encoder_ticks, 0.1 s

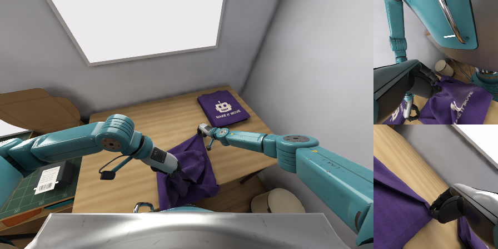R joints 56 20 -101 54 -29 -9 107, 562 -89 16, 23 16 -96, 80 53 28, 0, tips 16 43 123, 21 54 126, 5 53 125. L joints 53 45 -70 137 74 -67 -17, 247 64 251, 0 0 -100, 17 99 0, 0, tips 14 -43 123, 21 -56 125, 5 -56 125. Torso joints 400. Base. Head 0 52. Camera 115 0 689, 62 0 -79, 0 -100 0
2685,2273,897,2661,1717,1945,3266,0,16,43,123,21,54,126,5,53,125,2656,2561,1250,3609,2887,1285,1860,0,14,-43,123,21,-56,125,5,-56,125,400,0,0,2048,2048,2640

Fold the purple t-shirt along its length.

2677,2331,905,2705,1699,1928,3282,0,16,39,124,21,53,125,5,53,125,2659,2560,1251,3609,2890,1283,1861,0,20,-78,102,19,-31,112,5,-44,118,398,-1,9,2071,2048,2640
